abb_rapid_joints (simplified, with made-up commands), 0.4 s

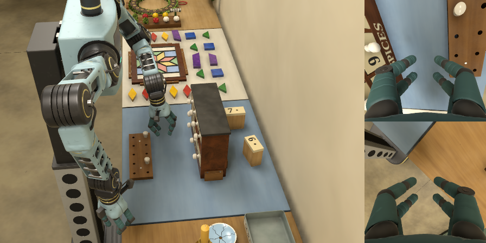R joints 20 117 -105 132 14 -13 114, 86 -421 139, 7 7 -99, 72 -70 0, 30, tips 18 -23 131, 19 23 131, -19 23 131, -19 -23 131. L joints 25 33 -83 119 22 -84 73, 261 47 98, 14 -7 -99, -97 17 -15, 32, tips 18 24 131, 19 -24 131, -19 -24 131, -19 24 131. Torso joints 897. Base. Camera 202 -1245 1215, 8 76 -64, 99 -10 0
T_ROB_R: MoveAbsJ [20.3,116.7,-105.3,132.0,13.6,-12.7,114.5], v10, fine, tool0;
T_ROB_R: g_MoveTo 30.0;
T_ROB_R: Set_thumb [18.1,-23.0,131.4];
T_ROB_R: Set_index [18.6,23.2,131.4];
T_ROB_R: Set_middle [-18.6,22.7,130.7];
T_ROB_R: Set_ring [-18.6,-22.7,130.7];
T_ROB_L: MoveAbsJ [25.5,33.2,-83.3,119.1,21.5,-83.9,73.3], v10, fine, tool0;
T_ROB_L: g_MoveTo 31.5;
T_ROB_L: Set_thumb [18.3,23.7,131.4];
T_ROB_L: Set_index [18.6,-24.0,131.4];
T_ROB_L: Set_middle [-18.6,-23.8,130.8];
T_ROB_L: Set_ring [-18.6,23.5,131.0];
Set_torso [897.2];
Set_base [0.0,0.0,0.0];

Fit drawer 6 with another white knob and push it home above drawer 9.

T_ROB_R: MoveAbsJ [20.4,116.8,-105.4,132.3,13.5,-12.9,114.5], v10, fine, tool0;
T_ROB_R: g_MoveTo 29.9;
T_ROB_R: Set_index [18.6,23.1,131.5];
T_ROB_R: Set_middle [-18.6,22.6,130.7];
T_ROB_L: MoveAbsJ [24.5,13.5,-82.8,101.1,24.3,-107.5,85.1], v200, fine, tool0;
T_ROB_L: g_MoveTo 31.4;
T_ROB_L: Set_thumb [18.3,24.4,131.3];
T_ROB_L: Set_index [18.6,-24.2,131.3];
T_ROB_L: Set_middle [-18.6,-23.2,131.1];
T_ROB_L: Set_ring [-18.6,23.2,131.1];
